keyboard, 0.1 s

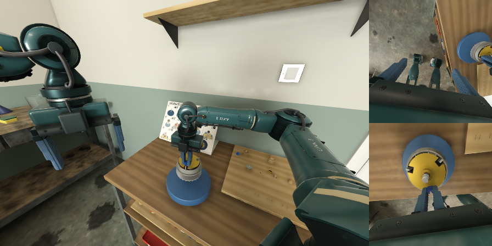R 8 347 382, -1 100 -1, 93 1 -36, 13. L -214 185 231, 0 100 0, 87 0 50, 110. Base. Head -30 25. Camera 517, 0 42 91, 100 0 0

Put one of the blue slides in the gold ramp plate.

R> f1 x6
